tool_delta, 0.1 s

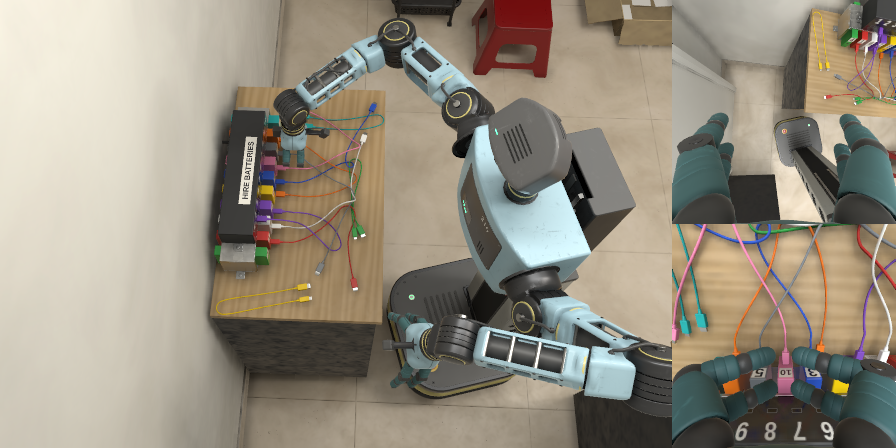R -127 1526 872, -2 100 0, -5 0 -100, 13, tips 19 -15 109, 19 15 109, -19 14 109, -19 -14 109. L 118 1281 284, -33 93 14, -1 -15 99, 112, tips 19 66 131, 19 -66 131, -19 -66 131, -19 66 131. Base. Camera 2435, -1 92 40, 100 1 0

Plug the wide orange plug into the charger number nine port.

R505551522499502500501t500500499i500500500m500500500r500499500 L500500500500500500500
